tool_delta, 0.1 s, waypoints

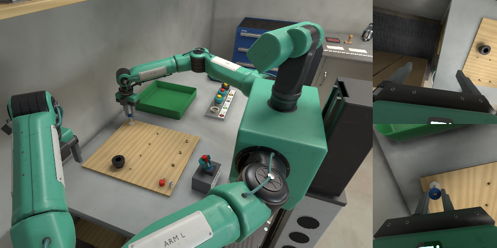R -280 691 1001, 1 100 1, 92 -1 -38, 29. L -325 489 420, -1 100 0, 35 0 94, 110. Camera 767, 1 60 80, 100 -2 0

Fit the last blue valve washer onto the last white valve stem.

R500500502501500500496 L500500500500499500500
